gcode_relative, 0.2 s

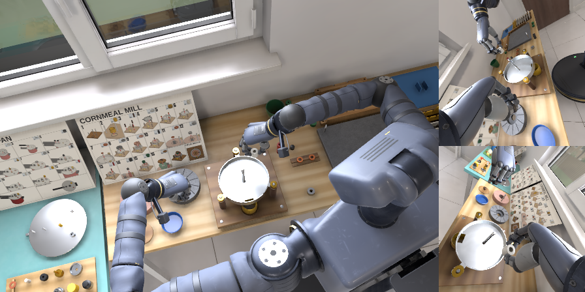R 444 60 221, 0 0 -100, 57 82 0, 17, tips 15 31 124, 24 63 125, 6 63 125, -10 42 56, -22 42 51. L 422 339 212, 0 0 -100, -18 98 0, 0, tips 15 -42 124, 24 -50 125, 6 -50 125, -10 -42 61, -21 -40 55. Base. Camera -47 341 1307, 46 -15 -88, -46 -88 -9

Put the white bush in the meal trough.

T1 G91 G1 X-12.2 Y35.6 Z0.4 A0.0 B0.0 C0.0 S2.1
